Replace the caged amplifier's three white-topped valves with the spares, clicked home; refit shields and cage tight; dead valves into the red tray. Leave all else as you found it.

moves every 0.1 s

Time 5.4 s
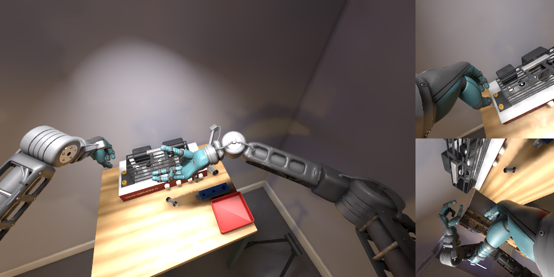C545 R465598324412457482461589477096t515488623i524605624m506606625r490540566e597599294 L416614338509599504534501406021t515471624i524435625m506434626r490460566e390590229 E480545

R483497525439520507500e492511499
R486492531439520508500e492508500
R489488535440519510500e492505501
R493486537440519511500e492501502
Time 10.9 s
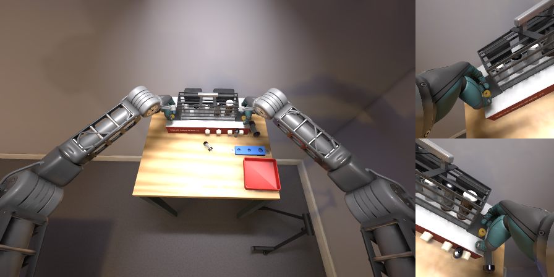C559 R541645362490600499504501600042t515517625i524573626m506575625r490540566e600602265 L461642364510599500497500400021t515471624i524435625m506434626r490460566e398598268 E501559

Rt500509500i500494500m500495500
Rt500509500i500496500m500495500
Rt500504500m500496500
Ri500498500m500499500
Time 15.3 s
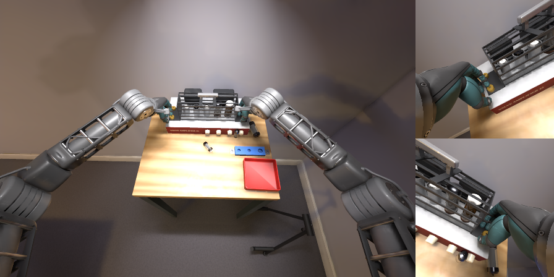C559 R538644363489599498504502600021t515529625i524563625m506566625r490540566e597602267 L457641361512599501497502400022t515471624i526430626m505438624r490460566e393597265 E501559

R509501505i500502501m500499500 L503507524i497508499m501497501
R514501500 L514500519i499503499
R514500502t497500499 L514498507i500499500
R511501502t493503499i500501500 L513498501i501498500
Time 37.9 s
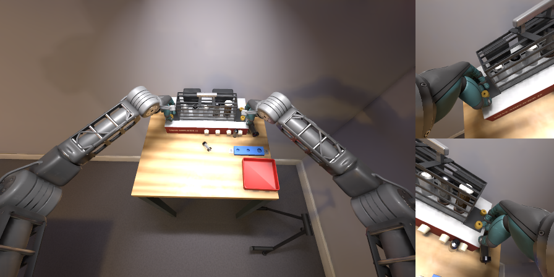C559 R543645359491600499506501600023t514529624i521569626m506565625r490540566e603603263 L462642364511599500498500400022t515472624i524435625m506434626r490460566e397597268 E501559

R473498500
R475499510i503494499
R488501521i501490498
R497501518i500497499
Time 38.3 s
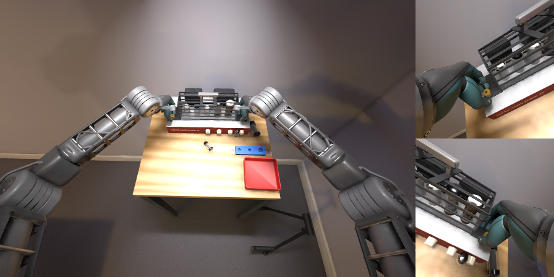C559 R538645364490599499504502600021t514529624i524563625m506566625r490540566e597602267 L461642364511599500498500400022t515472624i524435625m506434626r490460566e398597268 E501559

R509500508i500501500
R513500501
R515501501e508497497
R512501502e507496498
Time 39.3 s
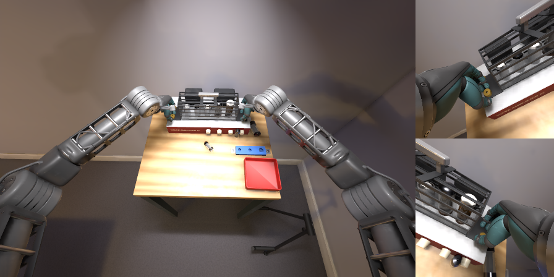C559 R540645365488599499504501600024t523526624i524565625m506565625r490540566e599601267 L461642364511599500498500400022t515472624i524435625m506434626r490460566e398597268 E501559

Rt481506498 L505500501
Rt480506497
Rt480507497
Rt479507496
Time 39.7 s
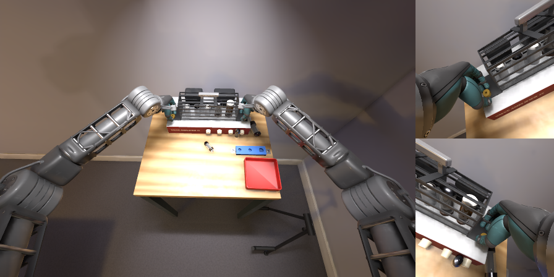C559 R540645365488599499504501600023t520527625i524565625m506565625r490540566e598601267 L462642364511599500498500400022t515472624i524435625m506434626r490460566e399597268 E501559

Rt479508496
R512501501t479508496
R511501496t479508496
R509501492500502498500t479508496
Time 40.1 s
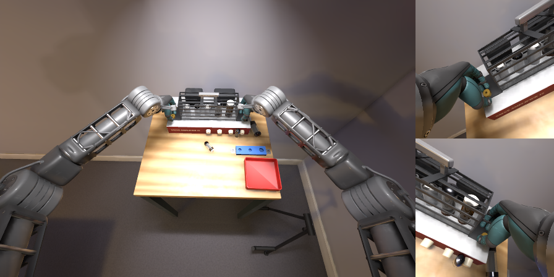C559 R539645364488599499504501600020t517530624i524565625m506565625r490540566e599601266 L461642364511599500498500400022t515472624i524435625m506434626r490460566e399597268 E501559

R508502493500508498500
R505501497500515499500t488506496
R497500499500518500500t510497502
R496500499500519500500t515494503
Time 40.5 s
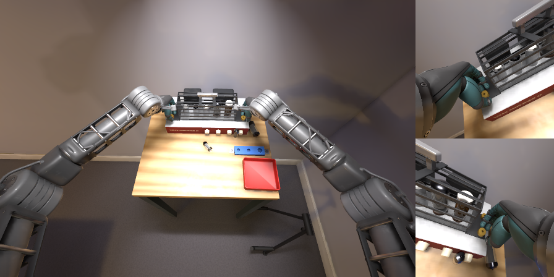C559 R540645362490599501522501597016t499534621i524565625m506565625r490540566e597603266 L462642364511599500498500400022t515472624i524435625m506434626r490460566e398597268 E501559

R499500499500519500500t515494503
R501500500500517500500
R500500500500510500500t504499501
hold
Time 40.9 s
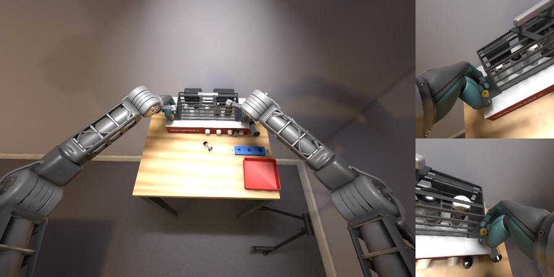C559 R540645362490599503544501590022t514528624i524565625m506565625r490540566e593604268 L462642364511599500498500400022t515472624i524435625m506434626r490460566e398597268 E501559

hold
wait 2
Rt500502500
Rt500506500i500496501m500496501
hold
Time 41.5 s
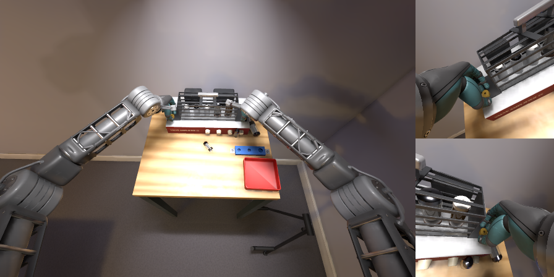C559 R540645362490599503544501590021t515529625i524565625m506565625r490540566e593604268 L462642364511599500498500400022t515472624i524435625m506434626r490460566e398597268 E501559

Rt500505500i500495500m500495500
Rt500503499i500498499m500499499
Rt502515495i499493498m500494497r500500498
Rt503527489i498488495m499489494r500500497
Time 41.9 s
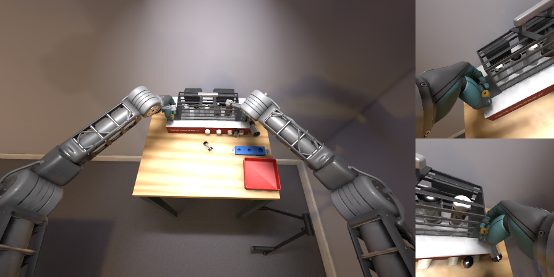C559 R540645362490599503544501590012t515533624i524559625m506561625r490540565e593604268 L462642364511599500498500400022t515472624i524435625m506434626r490460566e398597268 E501559

R500500500500498500500t504531486i497486494m499486493
R500499500500493499500t504531485i497486494m499486493r500500497
R500499500500489499500t504532485i497485494m500485493r500500497
R500499500500488500500t504533484i497484494
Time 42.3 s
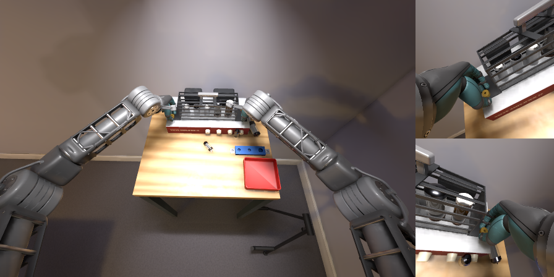C559 R540645362491600502534501594009t516535624i524559625m506560624r490540561e595604267 L462642364511599500498500400022t515472624i524435625m506434626r490460566e398597268 E501559

R500499500500488501500t503529487i497485494m500486494r500500497
R499499500500488500500t501522491i498489496m500490496e508495498
R498499500500488500500t500520492i498489496m500491496r500501497
R498499500500488500500t499518493i498490496m500492497
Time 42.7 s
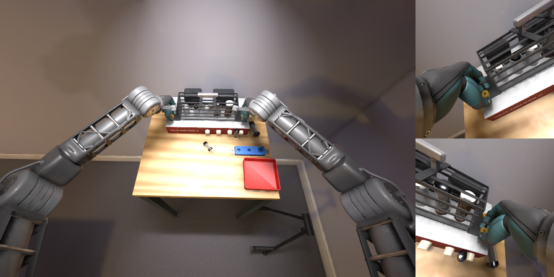C559 R540645362491600501517501599010t518535624i524560625m506559624r490541558e598603266 L462642364511599500498500400022t515472624i524435625m506434626r490460566e398597268 E501559

R498499499500488501500t498520492i498489496r500501498
R498499499500488501500t497522491i498487495m500491496r500501499
R497499499500488501500t497525490i498485495m500489495r500501499
R497499499500487501500t497526489i497484494r500501499
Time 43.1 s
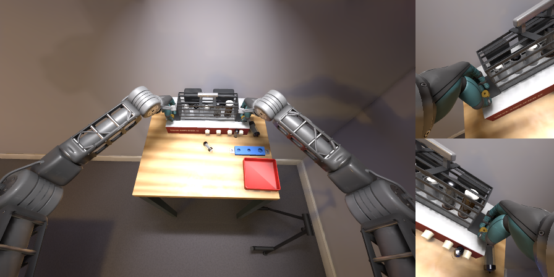C559 R540645361490600499500501600009t519536624i524561625m505559624r490542556e600602265 L462643364511599500498500400022t515472624i524435625m506434626r490460566e398597268 E501559

R496499499500487501500i497484494m500489495r500501499
R497499500500487500500t498524489i497486494
R498500500500488500500t501520492i498489496m500487494
R499500500500488500500t503522491i498489496m500486493
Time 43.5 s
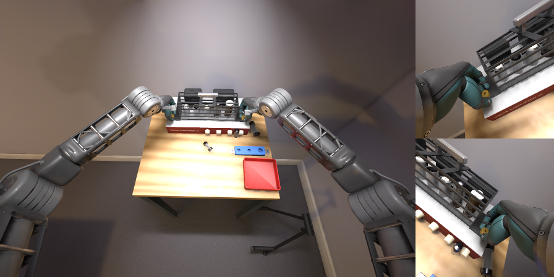C559 R540645361490599497482501598009t511536623i523558625m505562626r490543556e601602264 L462643364511599500498500400022t515472624i524435625m506434626r490460566e398597268 E501559

R499500499500488500500t505522491i498490496
R499500499499488500500
R499500499499488501500
R499500499500488501500t505522491
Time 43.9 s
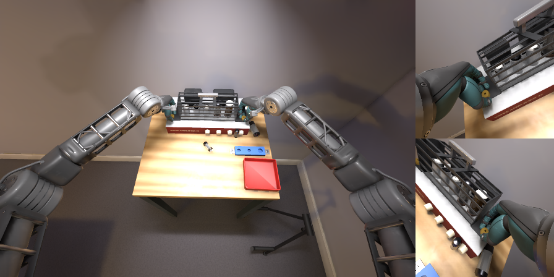C559 R540645361490599495465501594009t511536623i523558625m505562625r490543555e602601264 L462642364511599500498500400022t515472624i524435625m506434626r490460566e398597268 E501559

R498500499500491500500t506523491i498489496
Rt506523490m500485493
hold
hold
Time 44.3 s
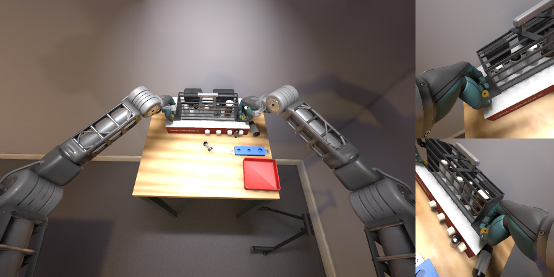C559 R540645361491599495459501591009t513536623i524558625m505562625r490543555e602601265 L462642364511599500498500400022t515472624i524435625m506434626r490460566e398597268 E501559

Rt503517494i499492497m500490496
Rt501505499i500498499m500497499
Rt500499500i500501500m500501500
Rt500497500i499504500m500503500
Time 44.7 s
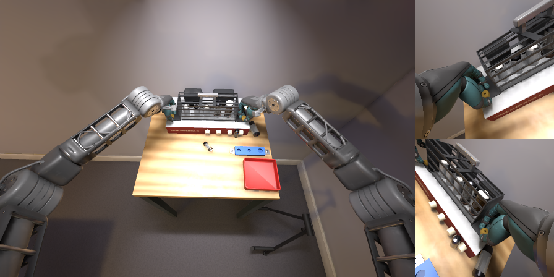C559 R540645361491599495459501591013t512534624i524559625m505563625r490543555e602601265 L462642364511599500498500400022t515472624i524435625m506434626r490460566e398597268 E501559

Rt501496500i500505500m500504500
Rt501497500i500504500
Rt501497500r500500501
Rt501498500i500501500m500499500r500499504
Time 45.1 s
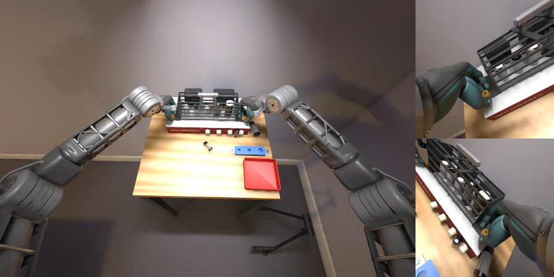C559 R539645361491599495459501591020t513530624i524564625m505566625r490543556e602601265 L462642364511599500498500400022t515472624i524435625m506434626r490460566e398597268 E501559

R501500500500503500500i500501500m501499500r500498505
R503501502500511500500t501499500r500498506
R504501503500520500500t501499501r500499505
R503500502500526500500r500499505
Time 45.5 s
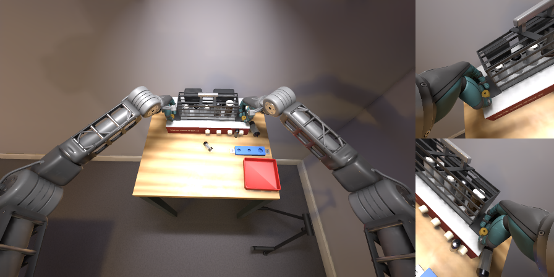C559 R540645362490599496478501598022t514529624i524564625m506565625r490541563e602601264 L462642364511599500498500400022t515472624i524435625m506434626r490460566e398597268 E501559

R500499499500526500500t501499500i500501500e498500501
R499500492500519500500t501500500
R498499488500512500500r500500501
R494499490
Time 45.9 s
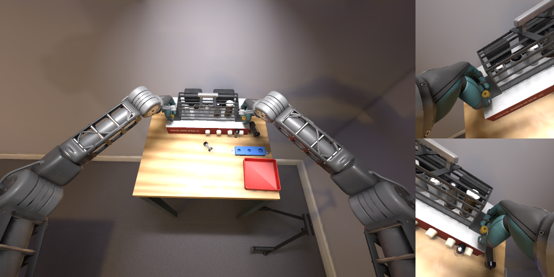C559 R540644359490599500504501600026t515528624i524568626m506570627r490540566e602602264 L462642364511599500498500400022t515472624i524435625m506434626r490460566e398597268 E501559

R489500498m500496499
R491501512i499496500m500493498
R497501522m500490497
R505500517500500500500
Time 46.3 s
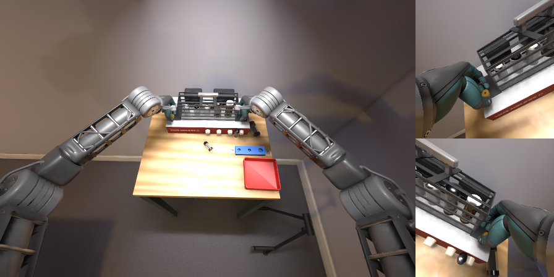C559 R538645365489599499503502600022t515528625i523565626m506564625r490540566e597602267 L462643364511599500498500400022t515472624i524435625m506434626r490460566e398597268 E501559

R509500506i500501500m500499500
R513502500i500501500m500502501
R515502501t496503499
R515501504t495505499
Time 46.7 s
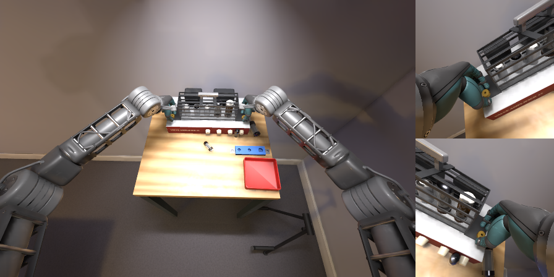C559 R542645365490599499504502600028t516522625i523565626m506565625r490540566e598601267 L462643364511599500498500400022t515472624i524435625m506434626r490460566e398597268 E501559

R513500502t495508498
R508500486t499509498
R505501472t500503500
R498501478t501499501
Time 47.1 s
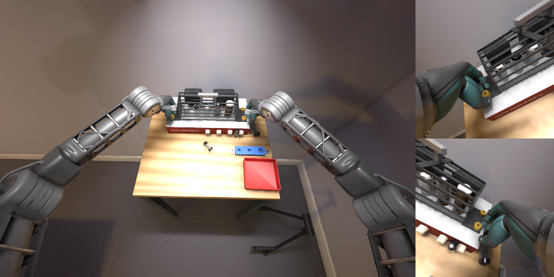C559 R546645359490599499504501600020t513530624i523566626m506565625r490540566e604602262 L462643364511599500498500400022t515472624i524435625m506434626r490460566e398597268 E501559

R490499493e500498501
R483499501t501498500i501498500
R479499500t501499500
R479500498i501492499
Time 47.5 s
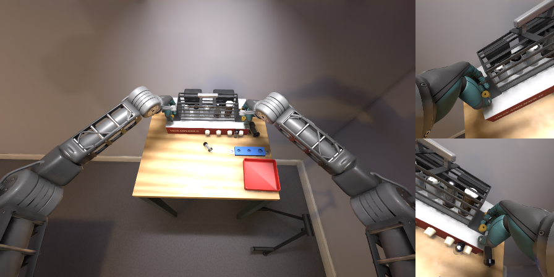C559 R541644359490600500505501600027t515528624i525571627m506568626r490540566e603602263 L462642364511599500498500400022t515472624i524435625m506434626r490460566e398597268 E501559

R485500501i499490498
R490501513i499492498
R496502522i499498499m501492498
R504501517i500502500m500495498
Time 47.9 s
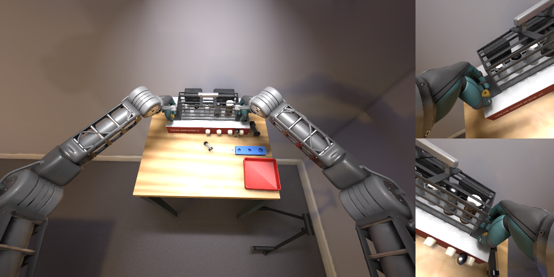C559 R538645365490599499504502600021t515528625i524562625m506565625r490540566e597602267 L462643364511599500498500400022t515472624i524435625m506434626r490460566e398597268 E501559

R509500506m500499500
R513502500m500501500
R515502501t496503499
R515501504t495505499
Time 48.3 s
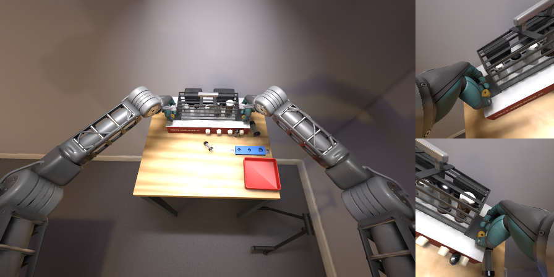C559 R542645365490599499504502600029t516522625i524565625m506565625r490540566e598601267 L462643364511599500498500400022t515472624i524435625m506434626r490460566e398597268 E501559

R513500502t495509498
R509500486t498509498
R505501472t500503499
R498501478t501499500
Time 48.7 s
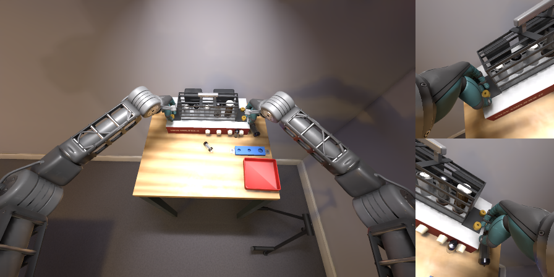C559 R546645359490599499504501600020t513531623i524566625m506565625r490540566e604602262 L462643364511599500498500400022t515472624i524435625m506434626r490460566e398597268 E501559

R490499493t502498501
R482499501e493497507
R478499501e491498508
R474498499
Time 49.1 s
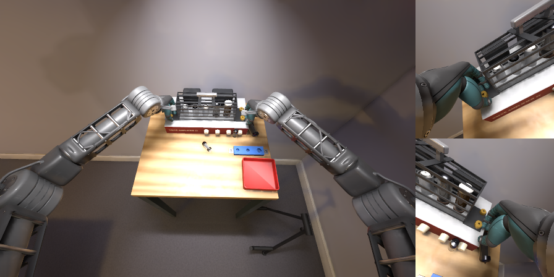C559 R544645359492600499506501600021t515529624i521564625m506565625r490540566e603602263 L462642364511599500498500400022t515472624i524435625m506434626r490460566e397597268 E501559

R471497502i502502501
R473498515i503502501
R476498524i504503501
R480497518i505507502
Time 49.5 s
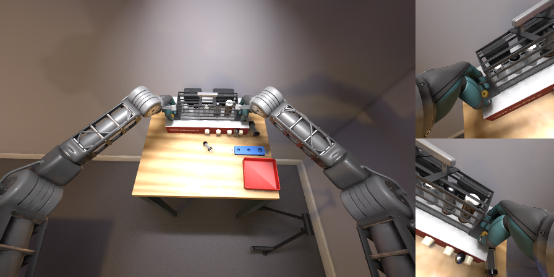C559 R538644364490599499504502600023t515528625i523565625m506565625r490540566e597601267 L462642364511599500497500400022t515472624i524435625m506434626r490460566e398597268 E501559

R505501506i502501500 Lm500501499
R517501500i500499500
R515502501
R511502502t492500500
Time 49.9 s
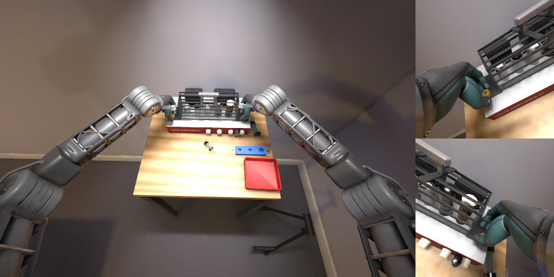C559 R540644365489599499503501600023t524527625i524565626m507565625r490540566e598601267 L462642364511599500498500400022t515472624i524435625m506435625r490460566e398597268 E501559

Rt489501499
Rt488502499
Rt486504499
R505500501t486508498
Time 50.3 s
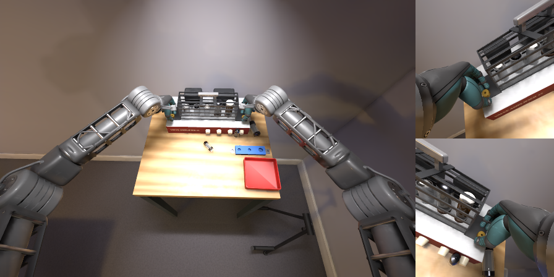C559 R541645365489599499504502600029t519521626i524565626m507565625r490540566e599601267 L462642364511599500498500400022t515472624i524435625m506435625r490460566e398597268 E501559

R503500496t485510497
R499499491500502499500t492511497
R495500491500509500500t500506499
R495501495500515500500t506499501
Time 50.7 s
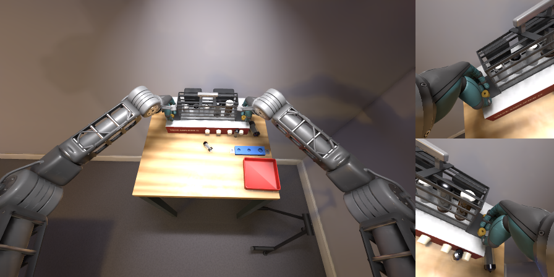C559 R541645362490599500512501599018t508532623i524565626m507565625r490540566e600602265 L462642364511599500498500400022t515472624i524435625m506435625r490460566e398597268 E501559

R497501498500518500500t508497502
R499500500500519500500t506496501
R499500500500519500500e488500506
R500500500500517500500t501499500
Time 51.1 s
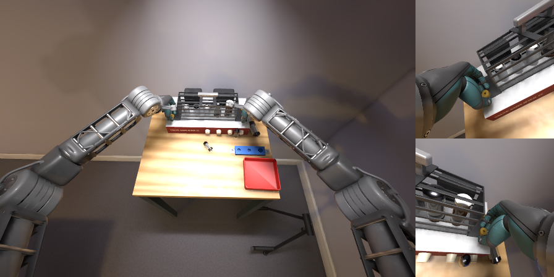C559 R540645362490599503539501592022t515528624i524565626m507565625r490540566e595603267 L462642364511599500498500400022t515472624i524435625m506435625r490460566e398597268 E501559

R500499501500510500500
hold
R500500500
R500500500500500499500
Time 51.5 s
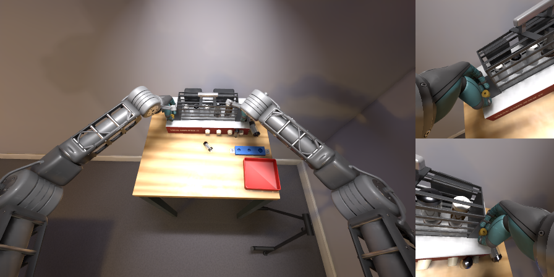C559 R540645362490599503544501590022t515528624i524565626m507565625r490540566e593603268 L462642364511599500498500400022t515472624i524435625m506435625r490460566e398597268 E501559

hold
R500500500500500500500
hold
hold
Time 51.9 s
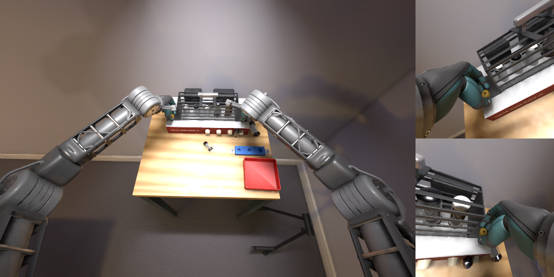C559 R540645362491600503544501590022t515528624i524565626m507565625r490540566e593603268 L462642364511599500498500400022t515472624i524435625m506435625r490460566e398597268 E501559

hold
R501500500
hold
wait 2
Rt500505500i500494500m500495500
